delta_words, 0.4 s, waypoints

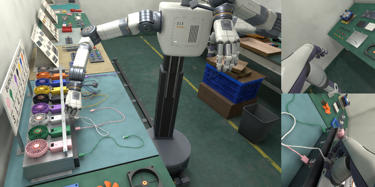R -311 695 830, -34 92 -19, 39 -5 -92, 2, tips 18 34 107, 18 57 108, 7 45 63, -10 43 56, -22 42 51. L 276 293 691, 0 100 0, -4 0 100, 96, tips 15 12 123, 21 -106 124, 4 -106 125, -13 -107 122, -28 -104 102. Base. Camera 791, 3 54 84, 100 -5 0

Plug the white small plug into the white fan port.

R right 0 tipaway 0 open 10t499494500i499509499m500498506r500499504l500499504 L right 0 B500500500
